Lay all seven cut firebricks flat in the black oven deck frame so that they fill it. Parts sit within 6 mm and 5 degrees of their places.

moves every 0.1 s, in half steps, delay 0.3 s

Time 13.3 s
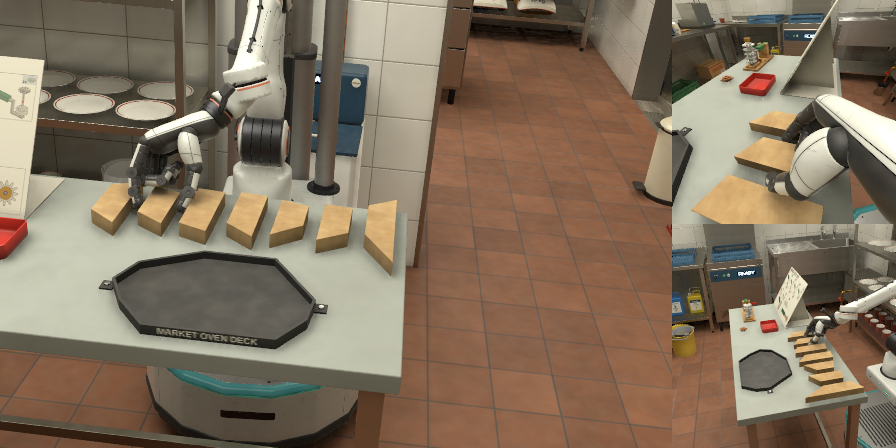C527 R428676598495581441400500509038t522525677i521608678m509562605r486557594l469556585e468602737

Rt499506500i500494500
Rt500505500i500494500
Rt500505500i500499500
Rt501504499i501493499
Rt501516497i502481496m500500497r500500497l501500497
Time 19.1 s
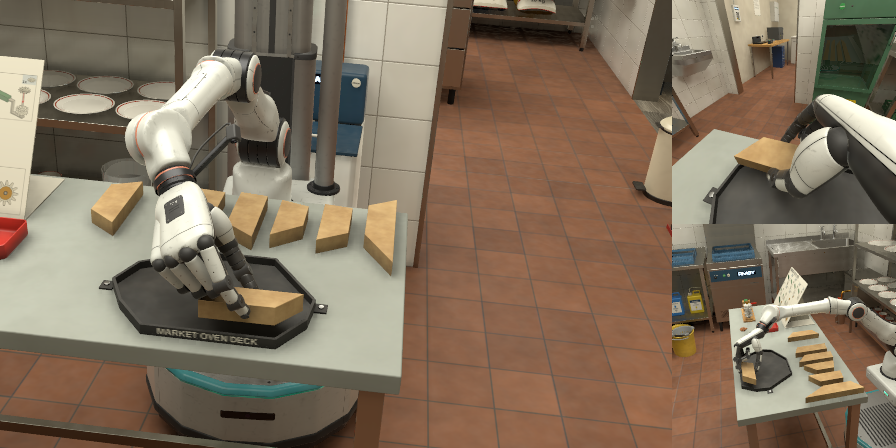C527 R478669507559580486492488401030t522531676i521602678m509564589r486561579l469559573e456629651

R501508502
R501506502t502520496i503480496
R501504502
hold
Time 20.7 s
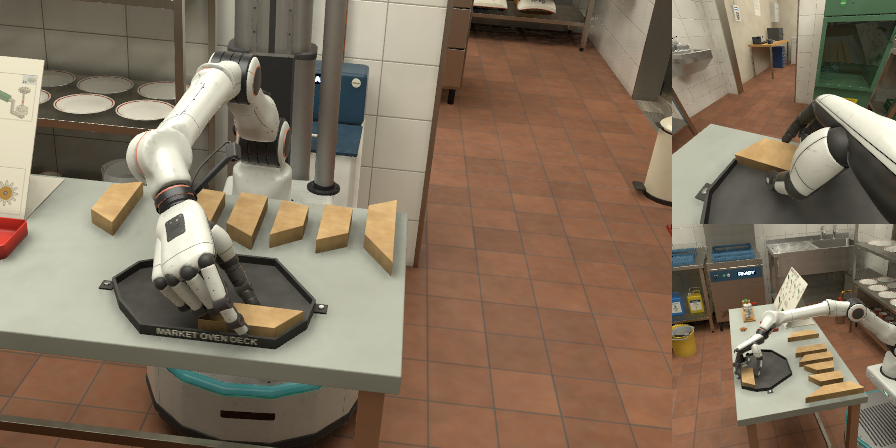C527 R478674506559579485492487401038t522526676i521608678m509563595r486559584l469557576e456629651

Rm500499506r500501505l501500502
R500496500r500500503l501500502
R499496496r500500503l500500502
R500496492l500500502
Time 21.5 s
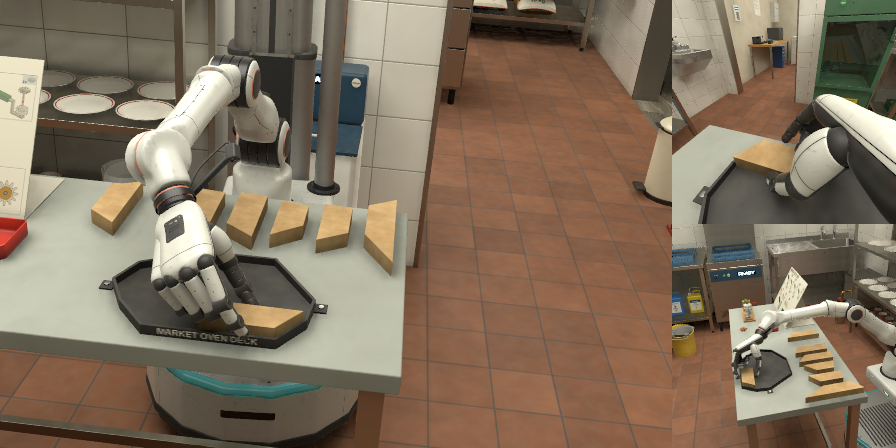C527 R478674505559579485492487401040t521524676i521608678m509562605r486557594l469557583e456631649

R501494498
R502486499t501506500
R501470502t502507500
R501452510499498504500t502508500
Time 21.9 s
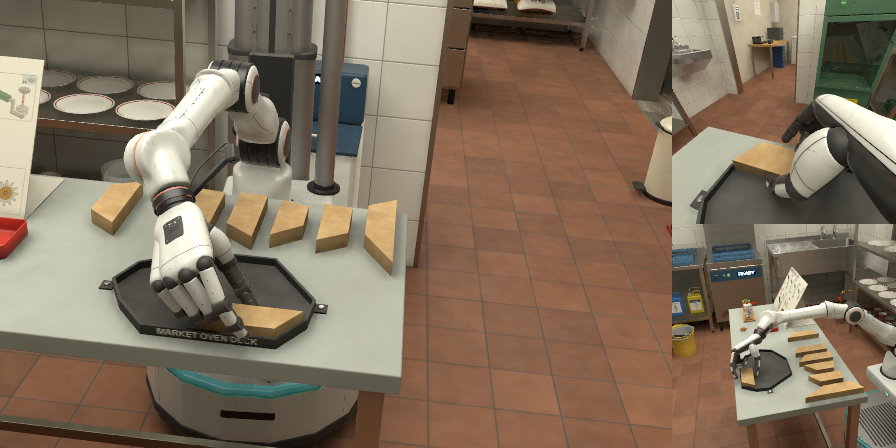C527 R478674503559579485492487401043t520521677i521608678m509562605r486557594l470555584e456633648

R504436522501490510500t502508500
R508440537502482516500t500502500
R511458549502476522500t499498500
R513472559501474527500t499497500
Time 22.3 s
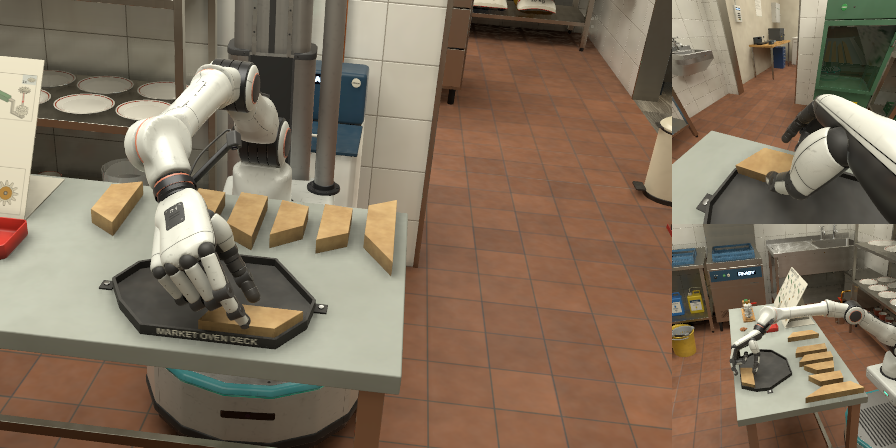C527 R479665506557581487496487401036t522528677i521608678m509562605r486557594l470555584e456632648

R514484562499472527500
R514492562499470527500
R512496563499470527500
R512496563496470526500
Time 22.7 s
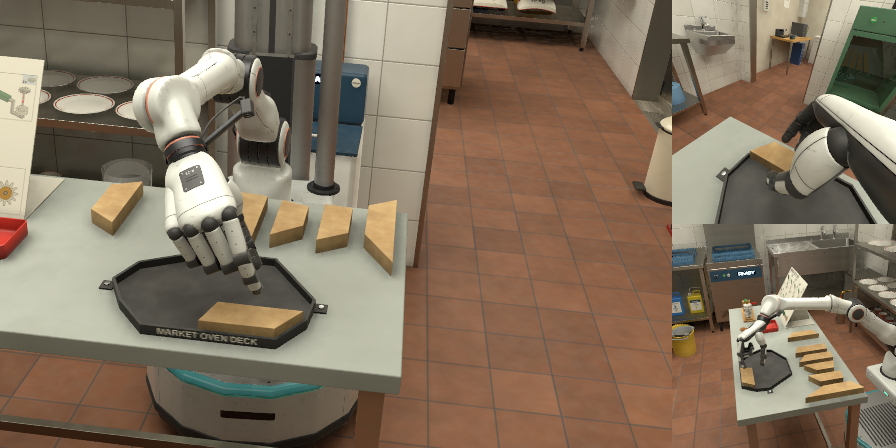C527 R481659517542591496516488402038t521526677i521608678m509562605r486557594l470555584e458627652

R515496564494472526500
R515498564492472527500
R513496565492470525500
R513498565491470523500
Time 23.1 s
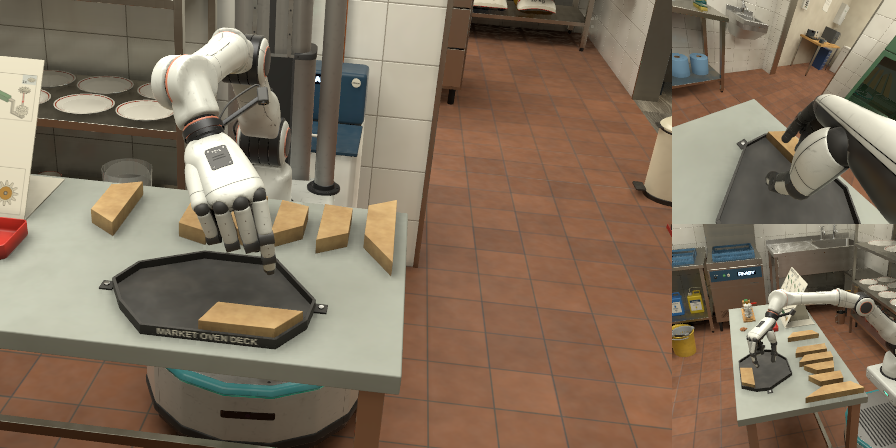C527 R483659531524597499538490408038t521526677i521608678m509562605r486557594l470555584e461619661

R513498565490472523500
R511498565488472524500
R511498565487472522500
R513500565487472520500
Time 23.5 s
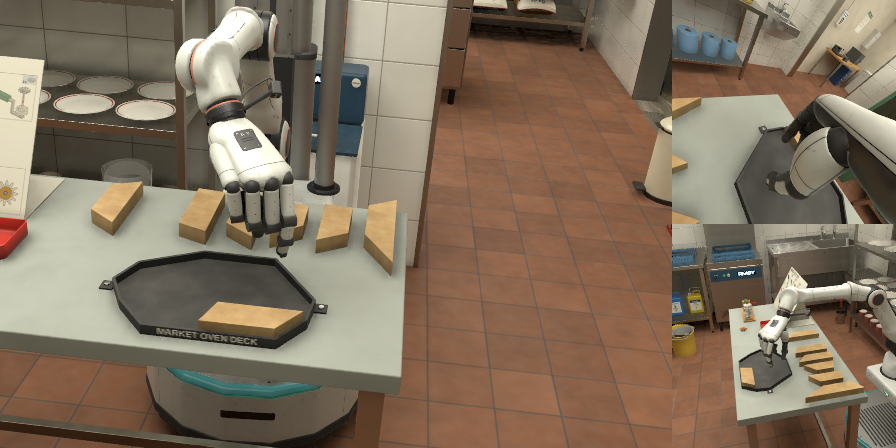C527 R485659544506600494558491419038t521526677i521608678m509562605r486557594l470555584e465610674

R511500565487472520500
R510502563484472519500
R511506565484470517500
R509508566483472515500
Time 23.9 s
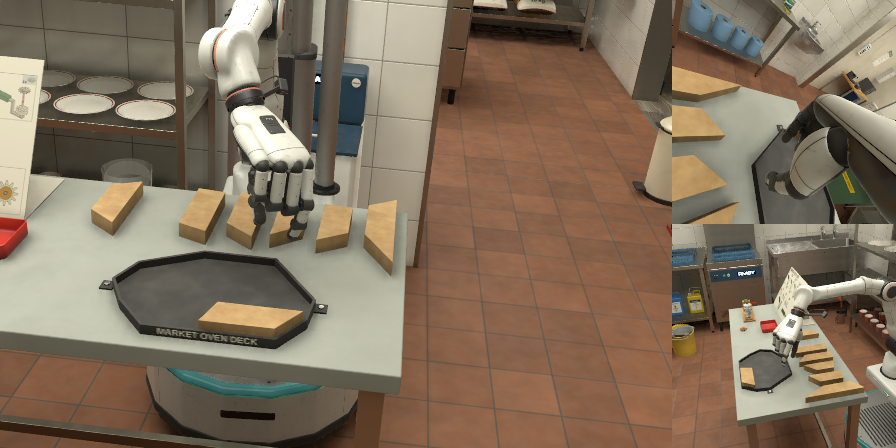C527 R487659557492598481575494434038t521526677i521608678m509562605r486557594l470555584e467603690

R507508566481472513500
R507510566481472513500
R506512564481472513500
R506516563480472511500
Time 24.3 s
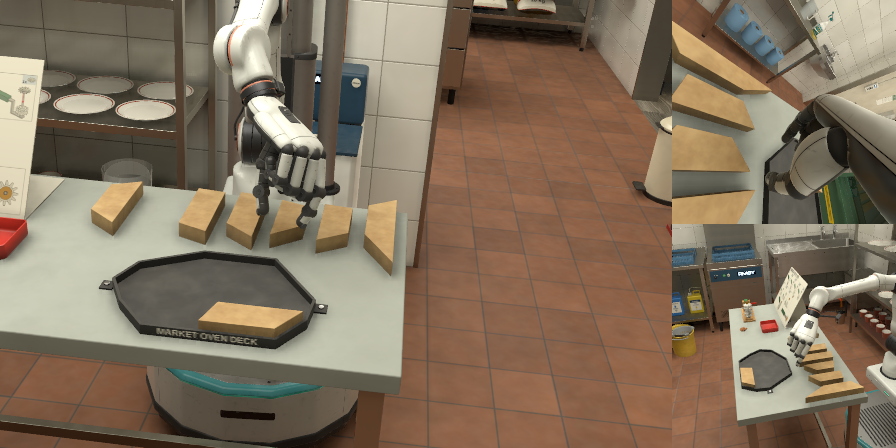C527 R489661570486592464588495453038t521526677i521608678m509562605r486557594l470555584e467600708

R506518564479472507500
R503518561479474507500
R502518555481476507500
R503516545486480504500
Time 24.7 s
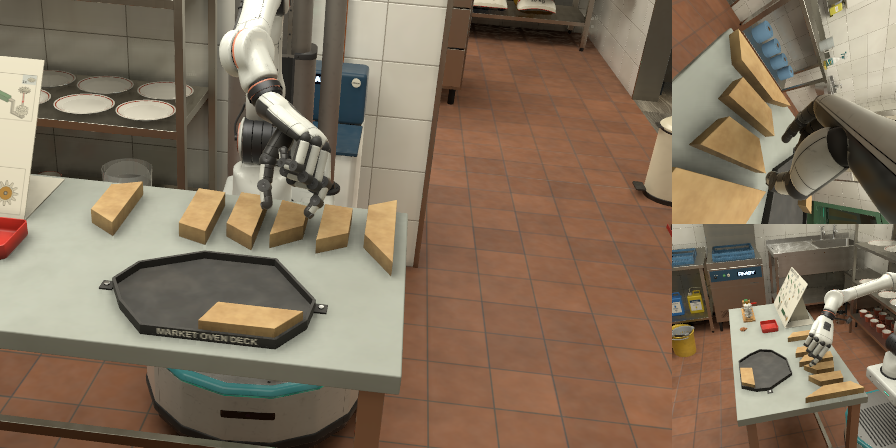C527 R491664583487583445596497474038t521526677i521608678m509562605r486557594l470555584e468600725

R502512532490484503500
R501508518494490502500
R500504508
hold
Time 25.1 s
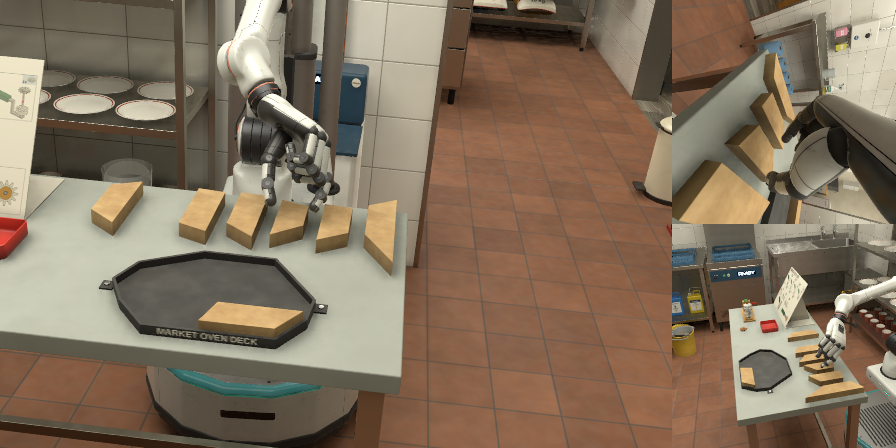C527 R492667592493574433599499489038t521526677i521608678m509562605r486557594l470555584e469602737

hold
R494514500504500499500
R492526500504500501500
R494530500
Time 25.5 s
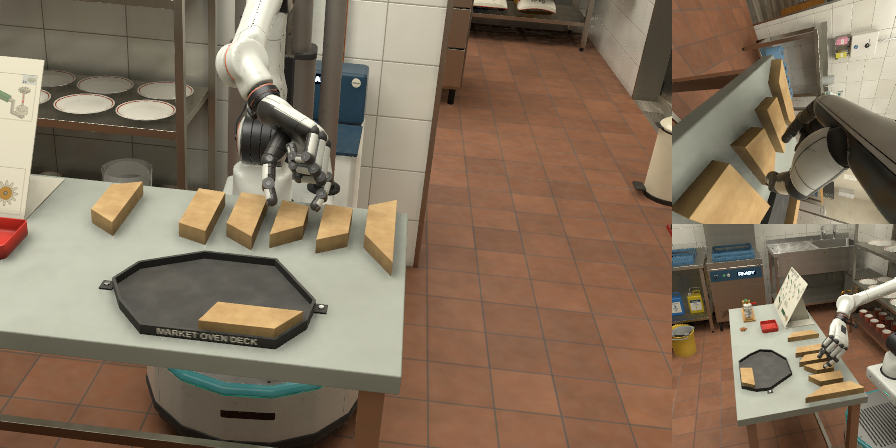C527 R492667593494573432600499491038t521526677i521608678m509562605r486557594l470555584e469602738

R496524501
R498520501
R500514500
R501508502
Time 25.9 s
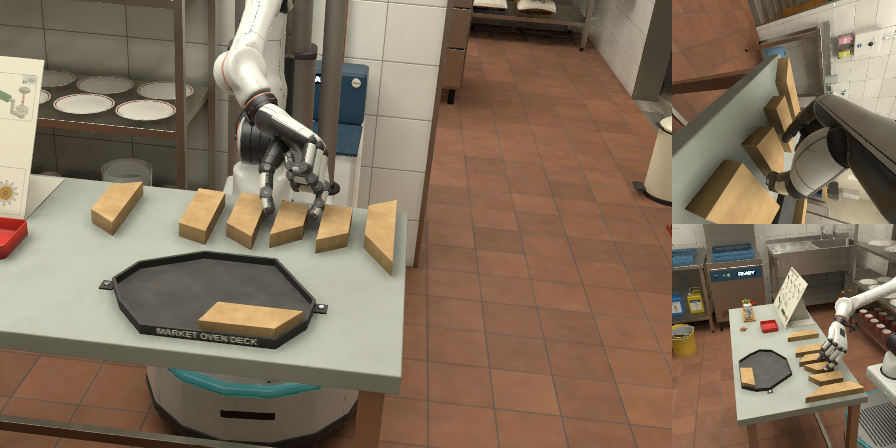C527 R491673593494575434600500491038t521526677i521608678m509562605r486557594l470555584e469601736

hold
R498498501
hold
hold
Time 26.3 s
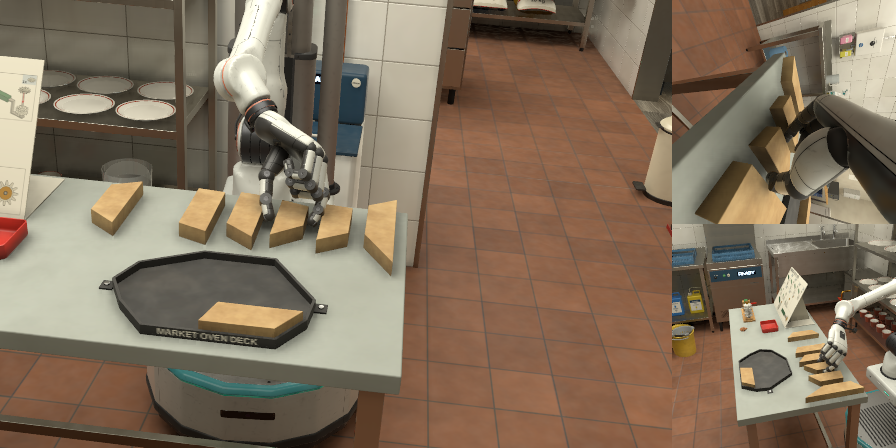C527 R491675594494575434600500491038t521526677i521608678m509562605r486557594l470555584e469601735

hold
Rt500506500i500494500
hold
Rt500506500i500494500
Rt500503499i500495499r500500499
Rt501514497i502484497m500500497r500501497l500501498
Rt502526493i503473493m500499495r500500496l501500496
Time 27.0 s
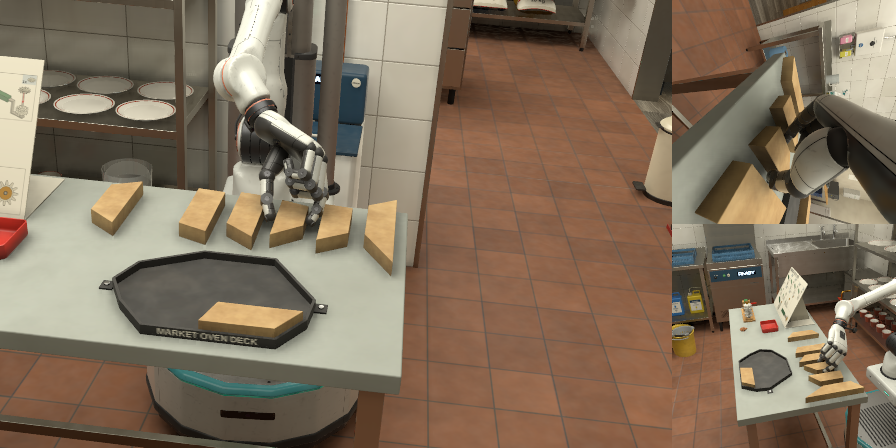C527 R491675593494575434600500491031t521530677i521605679m509562605r486557594l470555584e469601735

Rt503531491i504468491r500500496l501501496
Rm500500495r500500496l501501496
Rt502531492i504468491m500500495r500500496l501501496
Rm500500496r500500496l500501497
Rt502530492m500500496r499501496l500500497
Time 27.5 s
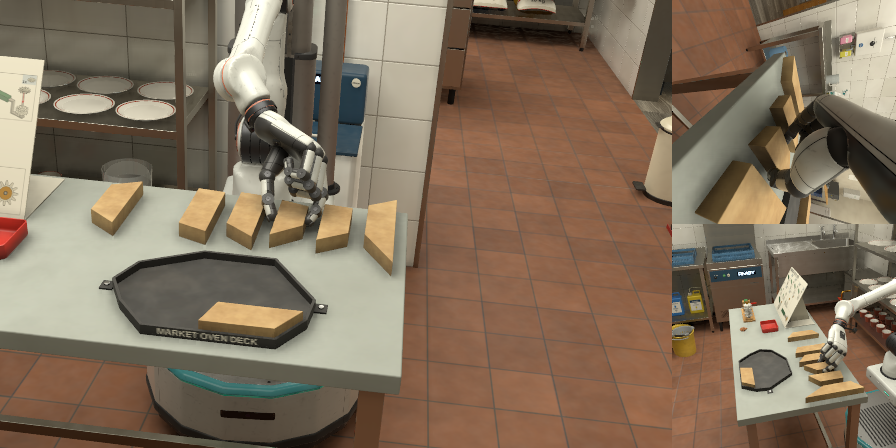C527 R491675593494575434600500491028t522533676i521603678m509561600r486557589l470556580e469601735

Rt502529493i504470492m500500496r499501496l500501497
Rt502527493i504472493m500500496r500501496l500501497
Rt502526494m500501497r500501497l500501497
R500490500i504473493m500502498r500502498l500501498
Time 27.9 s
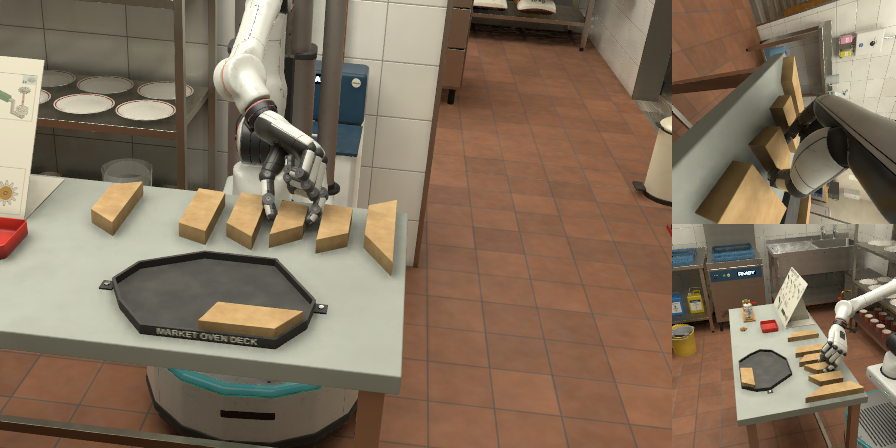C527 R491675593494575434600500491028t521532676i521602678m509561594r486557584l470557576e469601735

R500474500t502525494m500502498
R498452499i503474494r499502499
R494432493500504500500
R488432478499514498500t501527493i503473493r499502499
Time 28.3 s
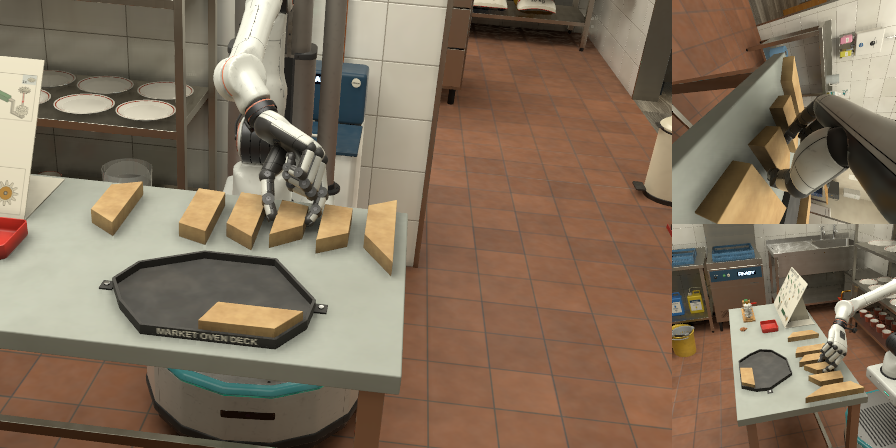C527 R491674593494575434600500491029t522532676i522602678m509563590r486559580l469559573e469601736

R481450459499526498500
R476470446499534498500t501526494
R475484442498536499500
R473492443498536499500
